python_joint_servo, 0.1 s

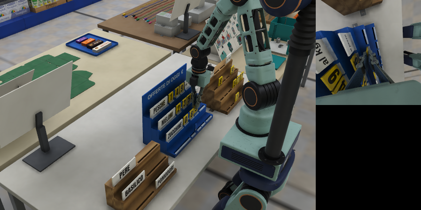R joints 30 22 8 131 -7 27 -105, 357 -136 120, 0 -1 -100, -100 1 0, 4. Torso joints 400. Base. Camera -241 1077 1049, 46 -68 -57, -83 -56 1
arm.servo_j([0.522, 0.381, 0.146, 2.294, -0.131, 0.472, -1.829])
arm.gripper.move(0.004)
torso.move(0.400)
base.move(0.000, 0.000, 0.000)

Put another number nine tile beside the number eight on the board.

arm.servo_j([0.517, 0.398, 0.141, 2.296, -0.137, 0.453, -1.822])
arm.gripper.move(0.000)
